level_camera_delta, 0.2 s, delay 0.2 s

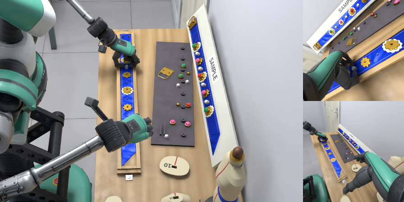R -51 1027 873, -23 91 35, 77 -6 64, 96, tips 15 -12 123, 21 106 124, 4 106 125, -13 107 122, -28 104 102. L -72 1287 1450, 2 100 0, -100 2 -6, 10, tips 18 -29 106, 18 -63 108, 7 -45 64, -10 -42 56, -21 -41 51. Base. Camera 1305, 2 71 70, 100 -2 0

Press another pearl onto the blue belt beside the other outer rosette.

R500500500t500500500 L500500500500500500505t500503501i500496500m500501510r500501506l500502506 B500500500
